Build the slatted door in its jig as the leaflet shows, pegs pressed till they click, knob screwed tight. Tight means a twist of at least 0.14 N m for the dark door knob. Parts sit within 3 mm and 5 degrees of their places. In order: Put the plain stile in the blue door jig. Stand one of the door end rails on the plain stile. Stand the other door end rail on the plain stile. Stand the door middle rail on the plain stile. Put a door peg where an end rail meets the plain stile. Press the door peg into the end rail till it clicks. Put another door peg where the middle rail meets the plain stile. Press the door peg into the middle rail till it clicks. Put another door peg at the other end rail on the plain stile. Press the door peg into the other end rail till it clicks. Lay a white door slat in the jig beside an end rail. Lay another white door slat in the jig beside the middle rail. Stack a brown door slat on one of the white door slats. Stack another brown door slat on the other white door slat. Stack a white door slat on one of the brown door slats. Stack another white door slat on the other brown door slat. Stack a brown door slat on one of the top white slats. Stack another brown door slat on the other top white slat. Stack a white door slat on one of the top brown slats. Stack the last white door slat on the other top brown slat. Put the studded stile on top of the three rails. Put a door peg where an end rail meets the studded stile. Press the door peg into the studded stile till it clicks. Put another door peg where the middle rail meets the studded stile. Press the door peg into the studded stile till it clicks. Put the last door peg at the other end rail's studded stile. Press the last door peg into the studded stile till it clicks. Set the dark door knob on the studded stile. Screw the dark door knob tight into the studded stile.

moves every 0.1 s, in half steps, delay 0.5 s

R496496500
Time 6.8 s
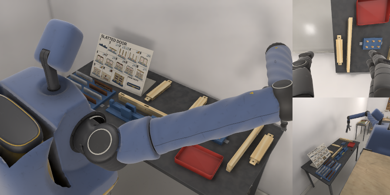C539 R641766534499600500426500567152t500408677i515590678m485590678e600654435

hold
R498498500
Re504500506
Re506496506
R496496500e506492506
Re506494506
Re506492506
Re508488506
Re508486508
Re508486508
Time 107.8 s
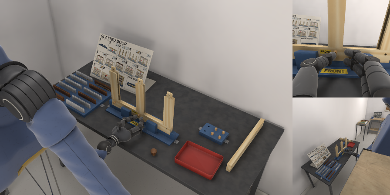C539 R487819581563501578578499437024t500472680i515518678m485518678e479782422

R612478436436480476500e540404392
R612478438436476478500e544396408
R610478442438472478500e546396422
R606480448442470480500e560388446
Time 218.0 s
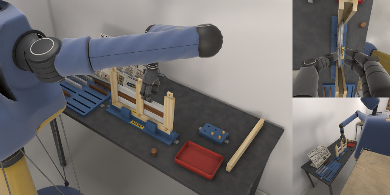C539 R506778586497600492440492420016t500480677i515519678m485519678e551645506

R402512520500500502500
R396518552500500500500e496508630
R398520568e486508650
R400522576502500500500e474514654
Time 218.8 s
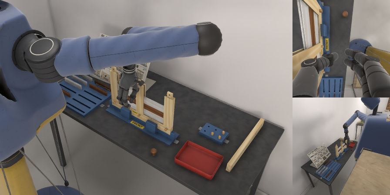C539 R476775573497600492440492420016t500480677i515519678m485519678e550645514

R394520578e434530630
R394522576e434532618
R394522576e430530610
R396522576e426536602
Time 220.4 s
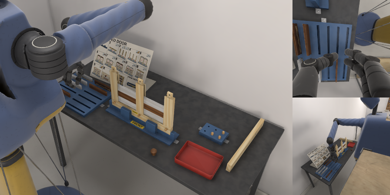C539 R393796639496600492440491420016t500480677i515519678m485519678e490667616

R452560538e444544516
R478556518
R496538506
R502520498502502502500
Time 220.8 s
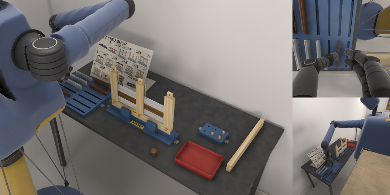C539 R370801658495600492440491420016t500480677i515519678m485519678e463674630

hold
hold
hold
hold
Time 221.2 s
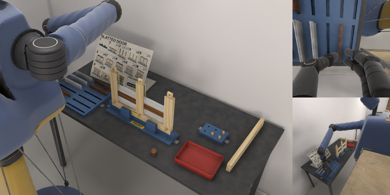C539 R360813666496600492440491420016t500480677i515519678m485519678e454681633

hold
R502498498
R504498498
hold
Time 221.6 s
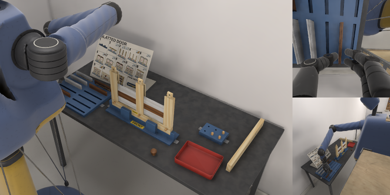C539 R361814666495600493440491421016t500480677i515519678m485519678e455682632

hold
hold
R496514498
R494532498
R496542498
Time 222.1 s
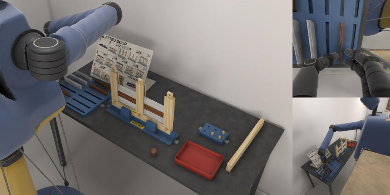C539 R361814665495600493440491421016t500480677i515519678m485519678e455682632

R498542500e494544494
R500534500e500550490
R498524498t500504500i500495499m500497500e502544490
R502510498t500505500i500494499m500496500e502526494
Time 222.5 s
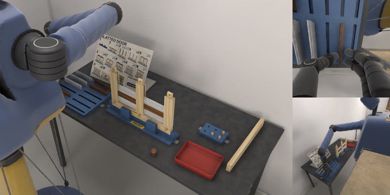C539 R361816665495600493440491421016t500480677i515519678m485519678e454685632

R500502498t500505500i500494500m500496500e500512498
Rt500505500i500495500m500496500e500504500
Rt500500499i500501500m500496500
R498498498t500501499i500499499m500501500
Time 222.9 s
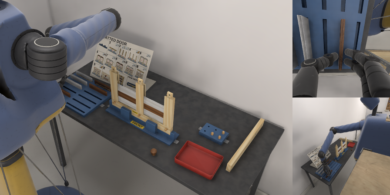C539 R361825666495600492440491421016t500480677i515519678m485519678e454693631

R498498498500498500500t500506498i500495498m500497499
Rt500512496i500490497m500493497
Rt500515494i500487496m500489496
Ri500488495
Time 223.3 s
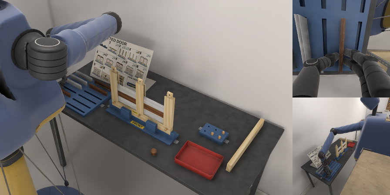C539 R361826666495600493440491421008t500484677i515514679m485515678e454694630

Rt500514494i500487495
Ri500488495m500490496
hold
R500494498
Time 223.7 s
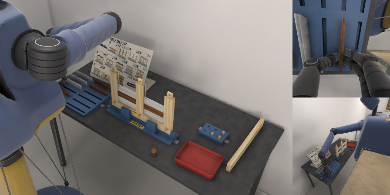C539 R361826665495600493440491420006t500486676i515514678m485514678e454694630

R500472498
R500446498
R502420498
R508404492
R532398480
R562404464
R584414452
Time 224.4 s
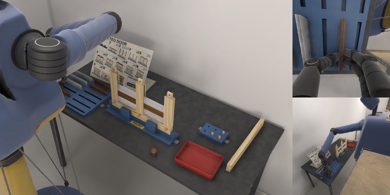C539 R361822665495600493440491420005t500486676i515513678m485513678e456691631

R594422448498500498500e598438458
R598428444e600440450
R598428444
R598428444
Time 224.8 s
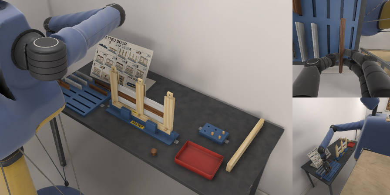C539 R364806664495600493440492420005t500486676i515513678m485514678e461682630

R598428446
R596426446e594440426
R596424446498500498500
R594424444
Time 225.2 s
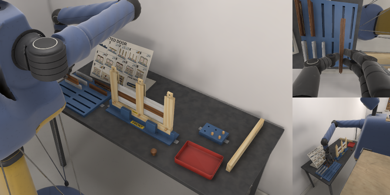C539 R382789654495600494440492420005t500486676i515513678m485513678e481669622

R594426444
R596430444
R598432444e578444394
R600432446
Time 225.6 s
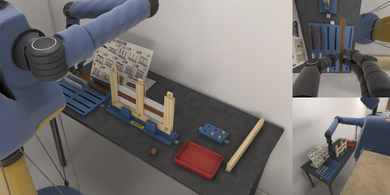C539 R405772641495600494440492420005t500486676i515513678m485514678e506655604

R602432448498502498500
R604434452
R604436454e552454378
R600446458e536432384
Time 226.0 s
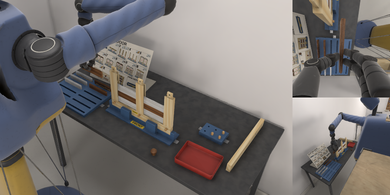C539 R426757630496600494440493420005t500486676i515513678m485514678e523643583

R592458464e526438394
R574484472498498498500e518458420
R552512480e510474450
R528528492e498474482
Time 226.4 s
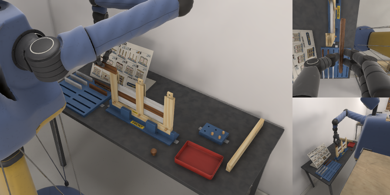C539 R447744619496600494440493421005t500486676i515513678m485514678e536634559

R510528498e492474498
R500518500e494482500
hold
hold
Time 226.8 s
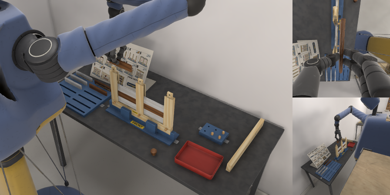C539 R465738612496600494440493420005t500486676i515513678m485514678e539623542

hold
hold
hold
R494498502
